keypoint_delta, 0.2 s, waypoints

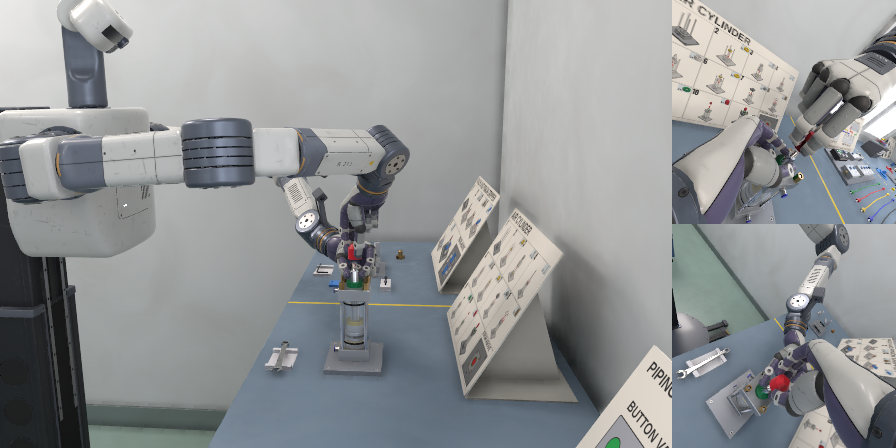R 33 287 1147, -1 100 -1, -29 1 96, 18, tips 15 29 124, 24 62 125, 7 63 126, -10 43 56, -22 42 50. L 33 338 1153, -10 31 -95, -99 0 11, 4, tips 15 -33 125, 16 -61 126, 6 -43 75, -10 -40 66, -21 -39 60. Base. Camera 517, 0 20 98, 100 1 0

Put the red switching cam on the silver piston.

R500500500496500514504500486t501515496i498493498m499493497r500500500l501500500 L500500500505500500496500501t501489496i502512496m500500498r500500498l500500498 B500500500
